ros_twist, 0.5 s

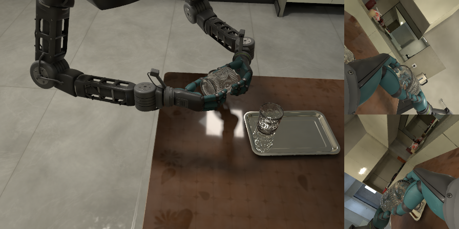R 472 -13 970, 10 100 0, 100 -10 1, 67, tips 15 2 125, 21 85 125, 3 83 125, -12 79 122. L 471 36 972, -9 -100 3, -100 9 0, 71, tips 15 -5 125, 21 -92 125, 4 -92 125, -12 -87 122. Base. Camera 950 -602 1623, -53 45 -72, 65 76 0

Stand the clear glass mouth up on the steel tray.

right_twist: {linear: {x: 0.000, y: 0.000, z: 0.000}, angular: {x: 0.00, y: 0.00, z: 0.00}}
right_gripper: {position: 0.096}
right_thumb: {thumb_x: -0.001, thumb_y: -0.055, thumb_z: -0.002}
right_index: {index_x: 0.000, index_y: 0.051, index_z: 0.002}
right_middle: {middle_x: 0.001, middle_y: 0.051, middle_z: 0.002}
right_ring: {ring_x: 0.000, ring_y: 0.039, ring_z: 0.000}
left_twist: {linear: {x: 0.000, y: 0.000, z: 0.000}, angular: {x: 0.00, y: 0.00, z: 0.00}}
left_gripper: {position: 0.056}
left_thumb: {thumb_x: 0.000, thumb_y: 0.000, thumb_z: 0.000}
left_index: {index_x: 0.000, index_y: 0.000, index_z: 0.000}
left_middle: {middle_x: 0.000, middle_y: 0.000, middle_z: 0.000}
left_ring: {ring_x: 0.000, ring_y: 0.000, ring_z: 0.000}
cmd_vel: {linear: {x: 0.000, y: 0.000}, angular: {z: 0.000}}
